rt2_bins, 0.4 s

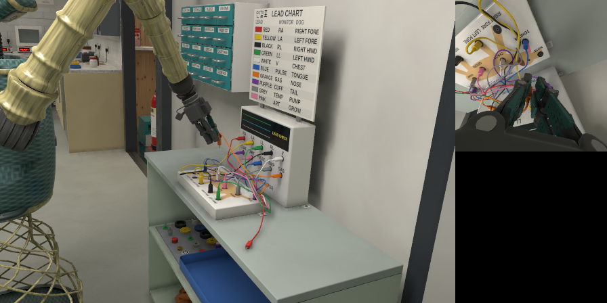R 721 -185 939, 47 -20 -86, 71 67 24, 11. Base. Camera 56 -1498 1328, 47 84 -29, 88 -47 4

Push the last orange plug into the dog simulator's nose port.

0 141 159 103 112 160 98 255 128 128 128
